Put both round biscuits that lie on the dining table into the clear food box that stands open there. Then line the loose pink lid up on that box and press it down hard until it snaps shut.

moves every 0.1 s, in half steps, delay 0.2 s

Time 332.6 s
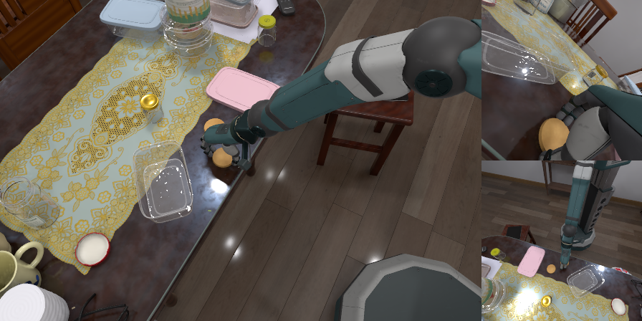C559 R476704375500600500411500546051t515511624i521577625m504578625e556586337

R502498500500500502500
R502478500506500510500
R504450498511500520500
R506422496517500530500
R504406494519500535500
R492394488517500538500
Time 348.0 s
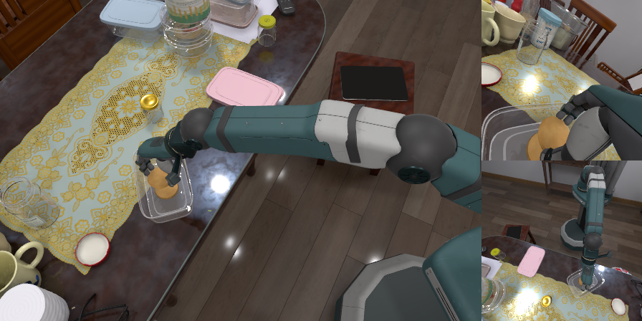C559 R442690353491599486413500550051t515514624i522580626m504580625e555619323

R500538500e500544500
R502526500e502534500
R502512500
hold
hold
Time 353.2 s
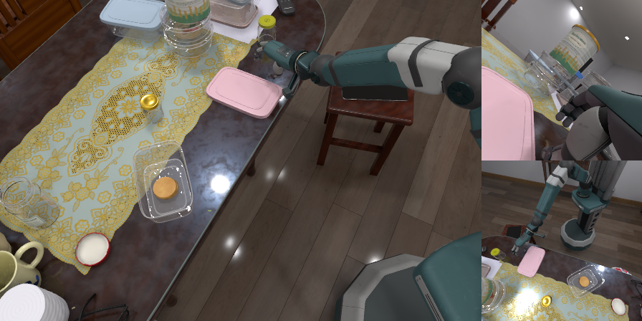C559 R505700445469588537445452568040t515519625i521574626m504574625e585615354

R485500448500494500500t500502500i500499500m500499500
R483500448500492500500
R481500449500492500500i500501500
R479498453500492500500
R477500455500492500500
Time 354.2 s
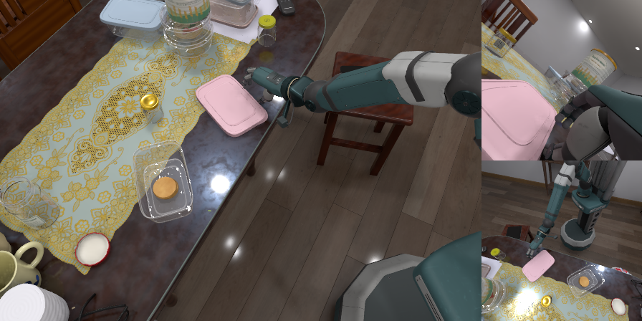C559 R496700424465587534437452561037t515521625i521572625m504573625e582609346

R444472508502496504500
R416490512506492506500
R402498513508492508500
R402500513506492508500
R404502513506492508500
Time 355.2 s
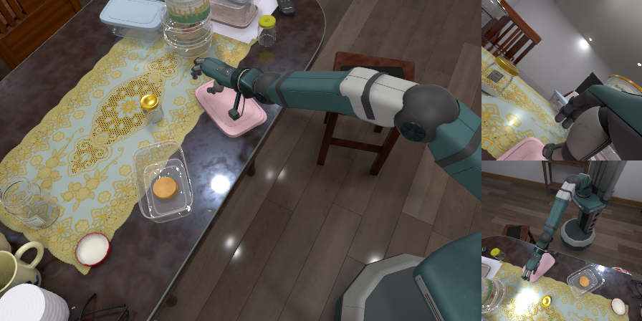C559 R459693429454581536436442550037t515521625i521572625m504573625e567632348

R458500503
R474500503502498504500
R488498502
hold
hold
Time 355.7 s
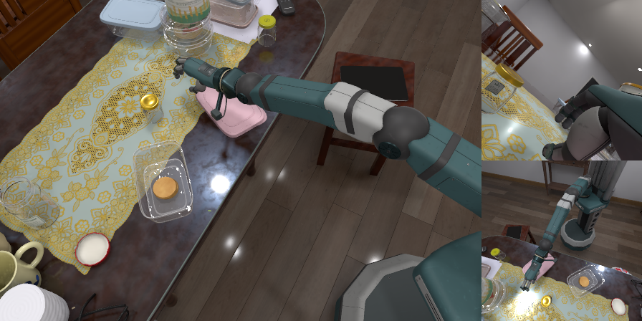C559 R450693430451579536437439548037t515521625i521572625m504573625e564644349

R500504498
R496510486500498498500
R491518474498496496500
R500528484498498498500
R516532504500502500500
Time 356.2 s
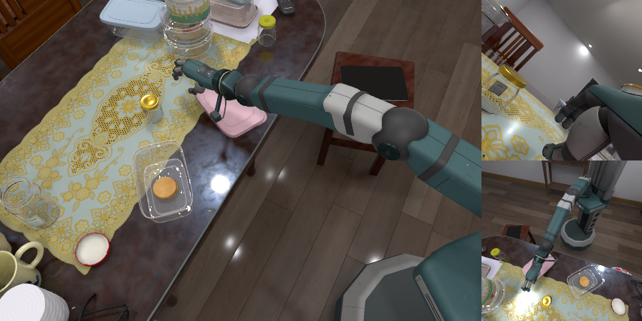C559 R449695427451580535436440547037t515521625i521572625m504573625e563644348

R531524523500504500500
R539508533498506498500
R545500539498508498500
R547500541498508498500
R549500535498508496500
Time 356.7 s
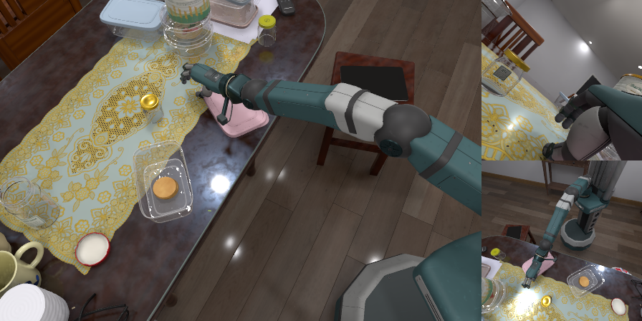C559 R456700432454581536437441551036t516522624i521572625m504573625e566642350

R553500531496508496500
R555500527496508496500t499499500
R555500525496508494500
R553500523496506494500
R551500521496506494500
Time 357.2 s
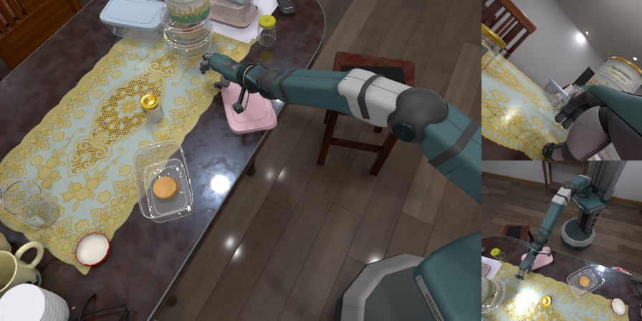C559 R470700440459583537439445557036t515522624i521572625m504573625e571635353

R544502517496506496500t500499500
R534500513496504496500
R520500507
hold
hold
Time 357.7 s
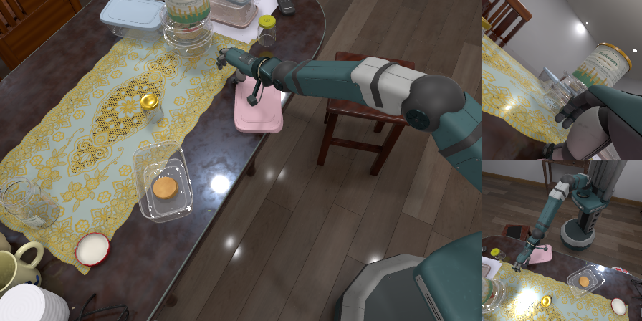C559 R479700444463586536440448561037t515521624i521572625m504573625e574630355

hold
R498500486498498498500
R493500472498496498500
R491500464498496498500
R493500464498496498500
R495500462498496498500
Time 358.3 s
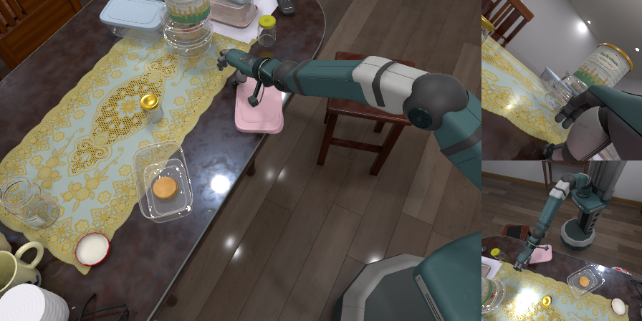C559 R479700440464586535438450560037t515521624i521572625m504573625e574627353

R501500462498496498500
R513498474498498498500
R526500487498502498500
R534500499
R536500503500504500500
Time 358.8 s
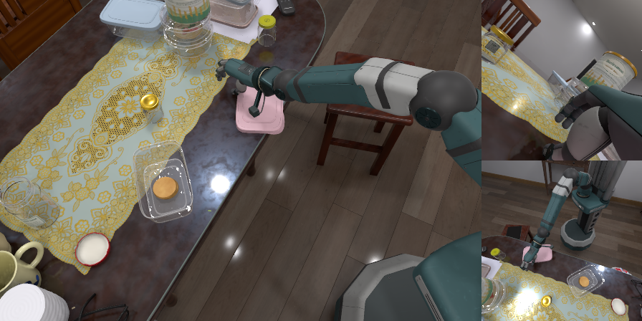C559 R480700432464587533436452559037t515521624i521572625m504573625e575621350

R534500503500504500500
R528494503
R516464504498504502500
R510436502490506506500
R526440489469522525500
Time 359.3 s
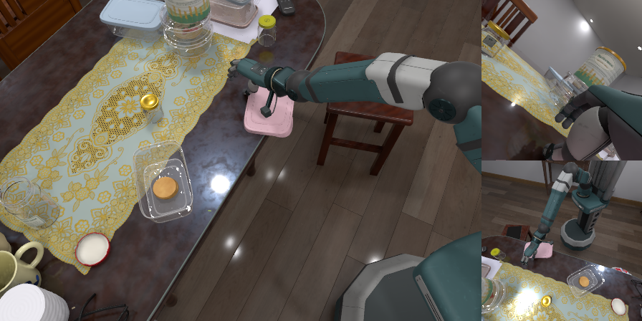C559 R488699433465588533438452561037t515521624i521572625m504573625e579616349

R549468475445538546500
R563490466432548558500
R565500460430552562500
R567506458430554562500
R567510458430554562500
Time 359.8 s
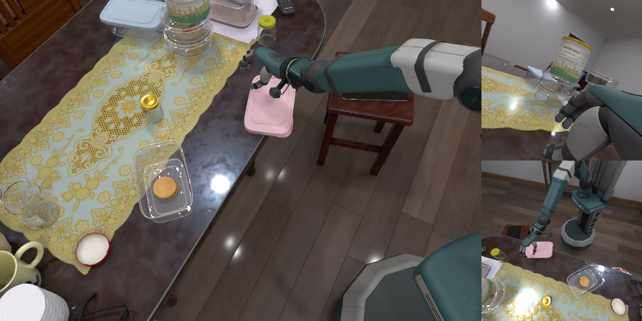C559 R497689427443581512473468591037t515521624i521573625m504573625e587603344

R567510456432554562500
R565510452432556562500
R565510450432556562500
R563510450432556562500
R563512450434558562500
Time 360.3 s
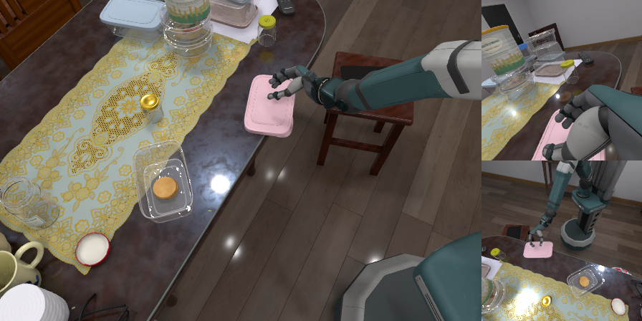C559 R513690415411544509523528593037t515521624i521573625m504573625e594595339

R559512450434558560500
R549520455437554556500
R535532465443550552500
R516552482451544545500
R502562494459538539500
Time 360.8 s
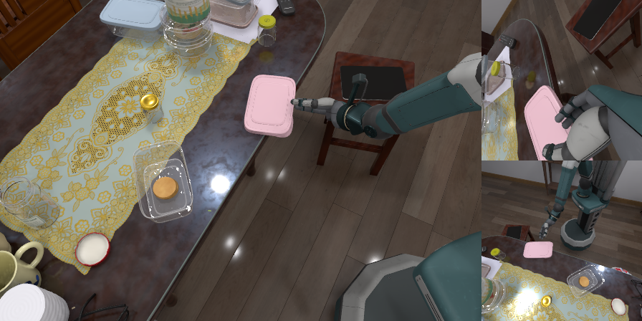C559 R528692404409509541528585544037t515521624i521573625m504573625e598590333

R494560500469530533500
R494548500477522525500
R496528500486512514500
R498510500
hold
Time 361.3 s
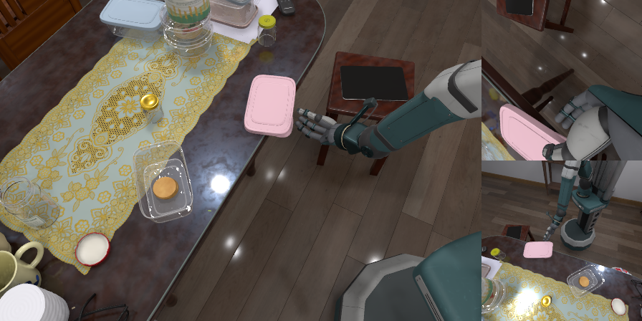C559 R529705404423500564508599510037t515521624i521573625m504573625e590597339

hold
R484500508t500505500i500495500m500495500
R470500515500498500500
R464500515500496498500t500505500i500495500m500495500
R468500509t500501500i500499500m500499500
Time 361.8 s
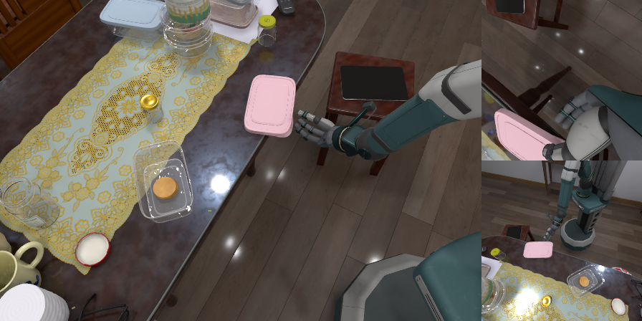C559 R526706405423499564507599510032t515523624i521570626m504571625e589599340

R474498505500498500500t500508498i499494499m500497499
R480500503500498500500t500502500i500498500m500498500
R490500502t500508498i500494498m500497499
Rt500497500i500501500m500501500
Rt500498501m500500501
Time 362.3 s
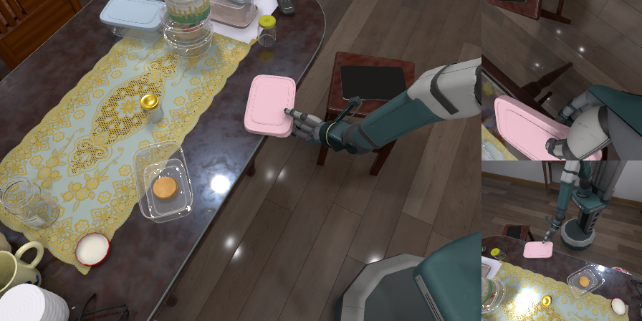C559 R520706407421500562507599510020t515529624i521564625m504566625e587600340

Ri500503501m500500501
Rt500503501i500497501m500495500
Rt500505500m500494499
Rt500506500i500495500m500495500
Rt500505500i500494500m500495500
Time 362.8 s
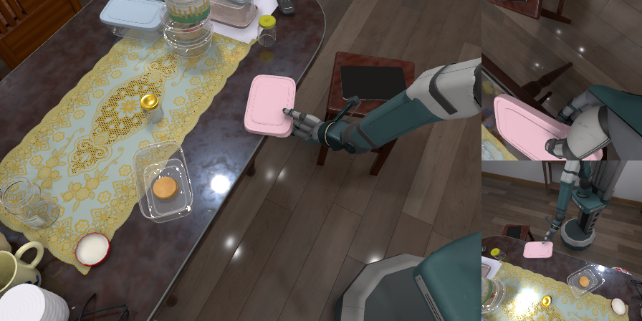C559 R519706407421500562507599510018t515530625i521563626m504563625e587600340

Rt500504500i500494500m500495500
Ri500494500m500495500
Rt500499500i500493500m500495500
Rm500495500
Rt500509497i500494497m500498499
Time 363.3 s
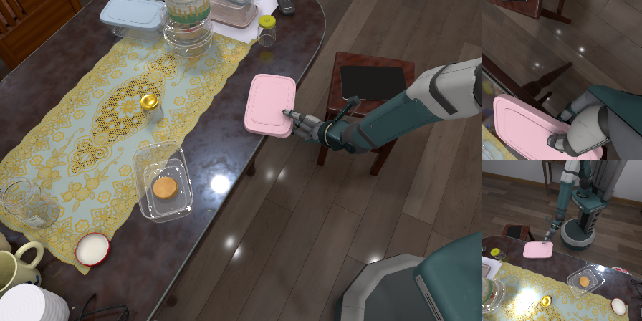C559 R520706407421500562507599510005t515535625i521555626m504555625e587600340

Rt503527490i499485493m500495497
Rt505540480i498478488m501491494
R500500500t505541477i497476486m501490494
R500498500500500500500i496475486
R498484496502498502500
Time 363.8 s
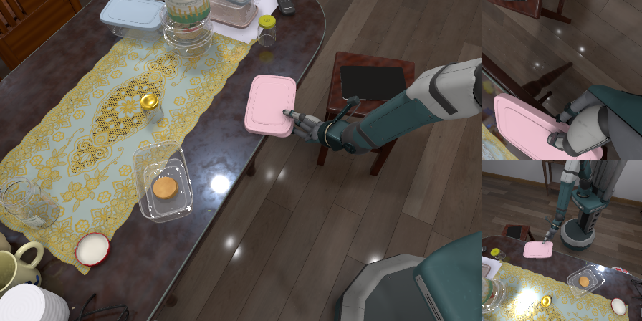C559 R519706407421499562507599510000t516538624i521551625m505549623e587600340

R494464492504498504500
R488442488506496506500t504538478
R482426482508494508500
R471418473510492510500
R461420461510490510500
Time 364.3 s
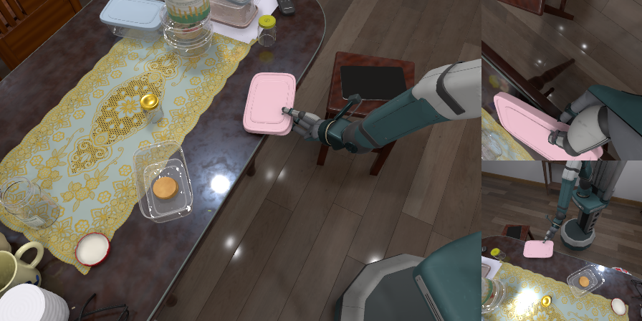C559 R517697405420494560503599513000t516539624i521550625m505550623e590595335

R446440445506486508500
R434466432504482506500
R426486424502480504500
R422498422500480502500
R422502422500480500500
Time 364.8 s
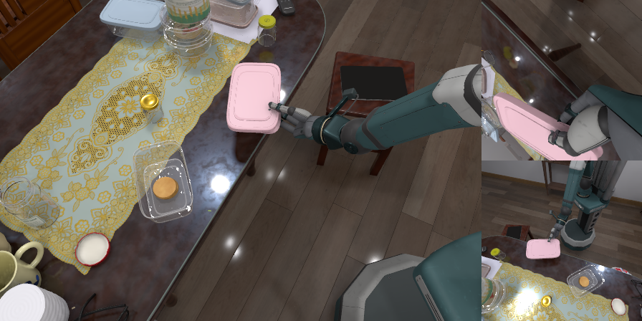C559 R505682392415486550495598519000t516539624i521550625m505550623e591590326

R424504420500480500500
R424502420500480500500
R424502420500480500500i497477487m500490494
R428502426500482500500
R434504430500484500500
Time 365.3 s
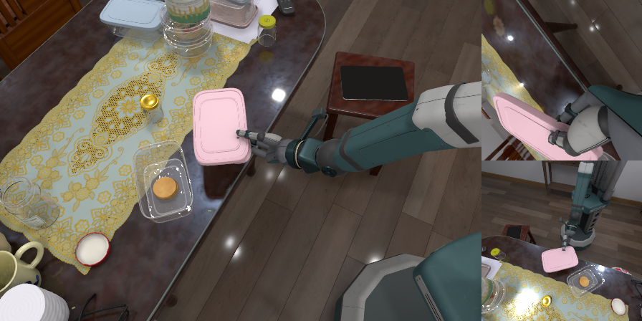C559 R485682371407485535491598517000t516539624i521550625m506550623e583593320

R440502438500486500500
R446502443500488500500t505538478i497478488m497488493
R455502451500490500500
R461500457500490500500
R469500465500492500500i497477487m501490494
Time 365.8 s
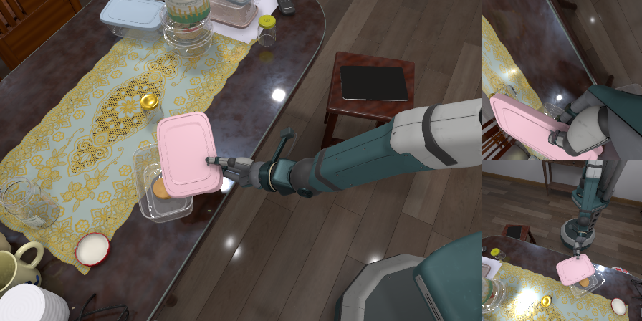C559 R470683355404486523489598516000t516539624i521550625m505550623e577597316

R477500475500494500500
R488500484
hold
R500500498
hold
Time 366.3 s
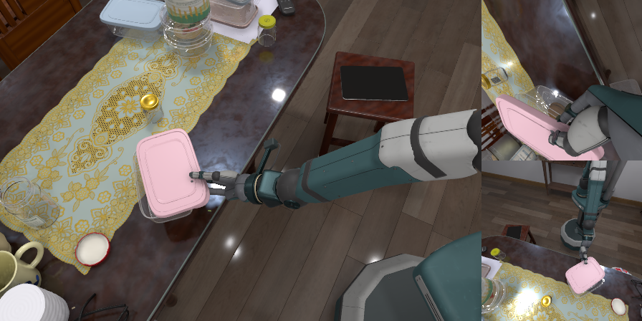C559 R463683348403486518488598516000t515538624i521550625m502550623e575598314

R500500500500500502500
R502506502502500508500
R506514504504500514500
R508518506504502518500
R508516506504502518500
R506520506504502514500
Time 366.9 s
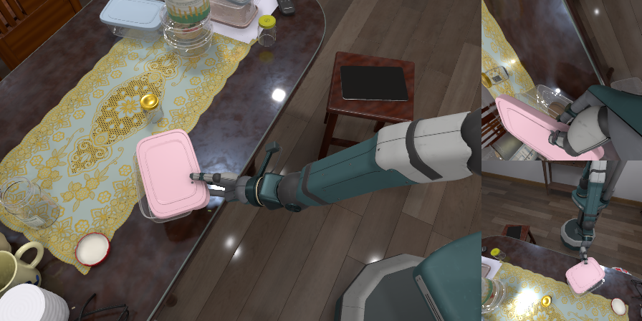C559 R464685349404479518482597518000t515538624i521550625m502550623e572601315

R504520506502502510500
R500510508500502502500
R498500508498502496500
R498494506498500492500
R498496502498500490500
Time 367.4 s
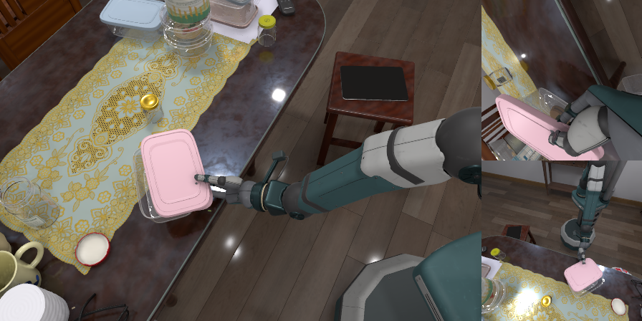C559 R465688351406471519475595519000t515538624i521550625m502550623e570604317

hold
R500496500
hold
hold
R500500500t503530485i498482491m503491495
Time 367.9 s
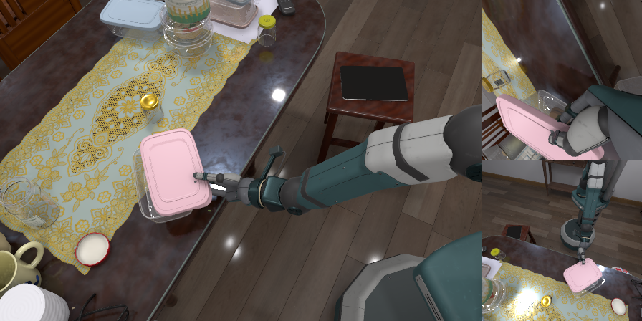C559 R465688351405476520480596518000t516538624i521550625m502550623e571603317

R500502498t501511497i499494498m501497499
R500504498498500498500t500499500i500501500m499501500
R500504500498500496500t500497500i501503500m498503500
R500504500498500494500t500496500i501505500m498505500
R502508500498500494500t500488499i500517499m499515501
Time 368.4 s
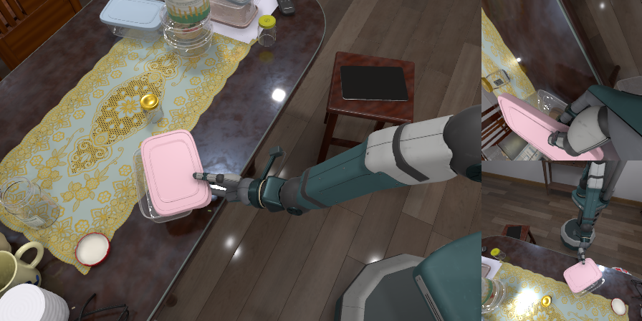C559 R465688351405477520481597517000t516536624i521552625m502551623e571603316

R502510500498500494500t500489500i500516500m500514502
R500510500498500494500t500494500i499510500m501510502
R500508500498500494500m502504501
R502508502498500492500
R514504508496502484500m502501500
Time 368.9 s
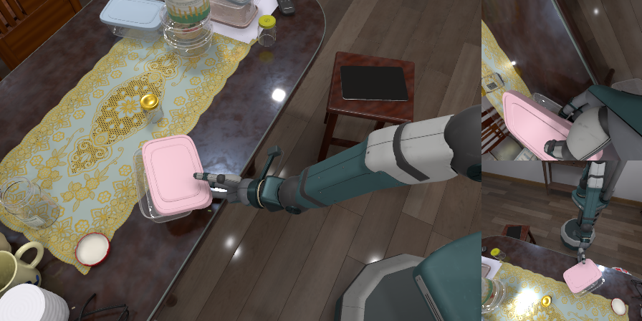C559 R465691351404482520485598516027t516525624i521568625m502566625e571603316

R524498513493502474500
R530494517491504468500
R531492521489504466500
R521490525489504468500
R509486528491504472500
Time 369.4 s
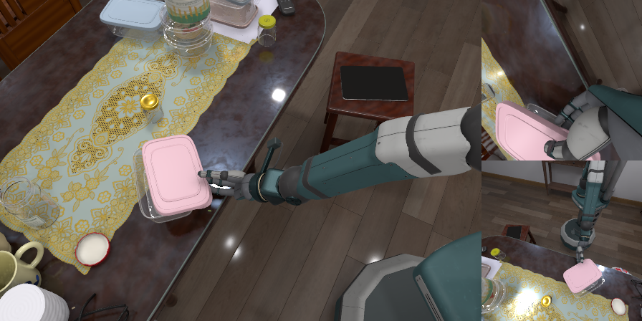C559 R469692354403502522505599511027t516525624i521568625m504568625e576597316

R497486532491504476500
R489484532491504478500
R481486521494502486500
R472490507498500494500
R468494497500498498500
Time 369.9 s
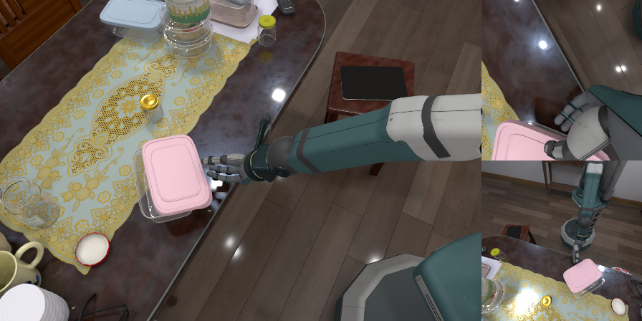C559 R470689361407526525527596503027t516525624i521568625m504568625e577597318

R466494493500496498500
R470494491
R476494493500498502500
R482496494
R484496494500498500500
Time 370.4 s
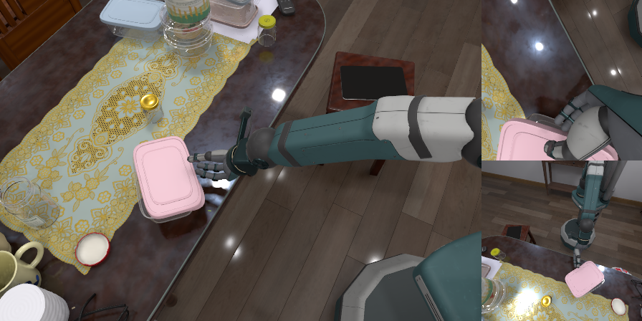C559 R462688360407528523529596503027t516525624i521568625m504568625e573601318

R490498496
hold
hold
hold
R504468500514480496500
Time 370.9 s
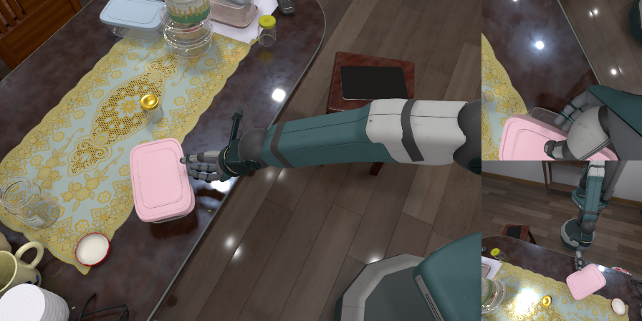C559 R459687359406528522529596503027t516525624i521568625m504568625e572602318

R504440500532458489500
R496444502550436483500
R482472502559420478500
R472492503565412474500
R468492499567408474500
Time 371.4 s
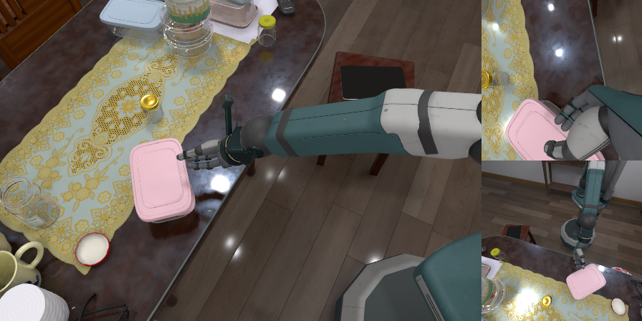C559 R458678358407536492529585544027t516525624i521568625m504568625e575599319

R468492497565408474500
R466492497565408476500
R466494495565408476500
R466494493563406476500
R466494489563406476500
